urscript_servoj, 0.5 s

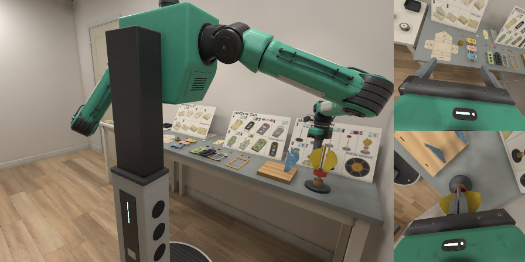R joints 20 67 -36 93 68 -78 138, 497 -533 174, 0 0 -100, 85 -53 0, 2. L joints -29 19 59 121 78 -80 145, 330 560 302, 76 -22 -61, -17 -97 15, 110. Torso joints 855. Base. Camera -557 -529 500, 81 53 -26, 55 -83 2
servoj([0.3541, 1.1741, -0.6207, 1.6204, 1.1810, -1.3611, 2.4142]) # right
rq_move(251) # right
servoj([-0.5003, 0.3371, 1.0363, 2.1119, 1.3597, -1.3932, 2.5245]) # left
rq_move(0) # left
set_torso([0.855])
set_base([0.000, 0.000, 0.0000])

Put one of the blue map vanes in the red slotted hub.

servoj([0.3542, 1.1726, -0.6211, 1.6186, 1.1807, -1.3608, 2.4133]) # right
rq_move(221) # right
set_base([0.000, 0.000, -0.0001])
